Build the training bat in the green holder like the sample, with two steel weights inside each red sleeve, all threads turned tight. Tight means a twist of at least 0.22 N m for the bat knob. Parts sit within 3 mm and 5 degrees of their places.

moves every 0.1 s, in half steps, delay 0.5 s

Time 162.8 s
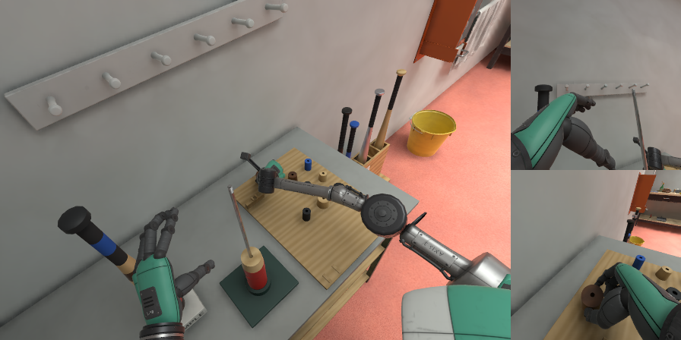C548 R485693418458584535565500576025t515518624i515573625m506543567r490540560l479540554e561642336 L458608306521544587546574452096t515512623i521394624m504394625r487393622l472396602e451652182

R497402436498462500500
R497404434498462500500m500501500r500501499l500501499
R497406436500462500500
R497406436500460500500
R497406436500460500500
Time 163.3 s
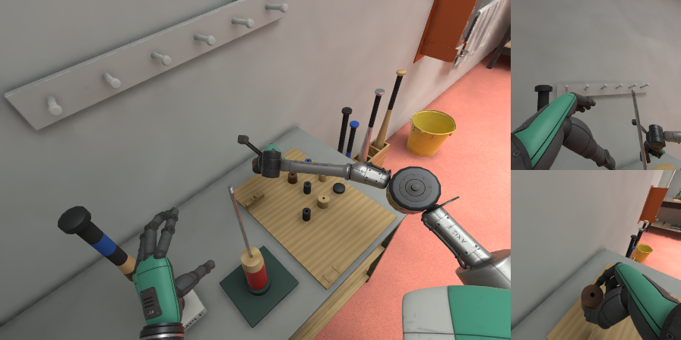C548 R485666408452584527548499588025t515518624i515573625m506544563r490541557l478541552e577623340 L458608306521544587546574452096t515512623i521394624m504394625r487393622l472396602e451652182

R497406436498462500500
R497406436498462500500
R495406436500462500500
R495406436500462500500
R495406436500462500500
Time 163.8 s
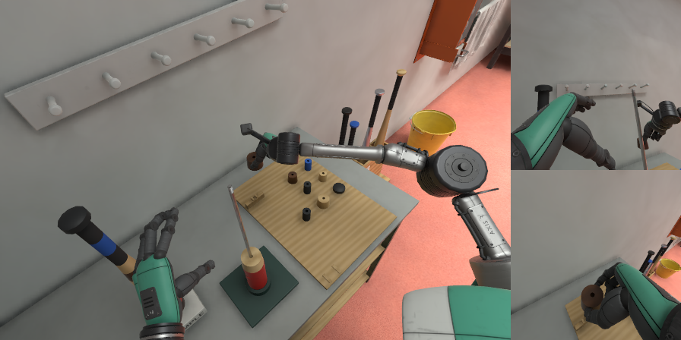C548 R484642391447584509516499599026t515518624i515573625m506545563r490542556l478542551e589614340 L458608306521544587546574452096t515512623i521394624m504394625r487393622l472396602e451652182

R495406436500462500500
R495406436500462500500
R495406434498462500500
R495406434498462500500
R494410430500464500500
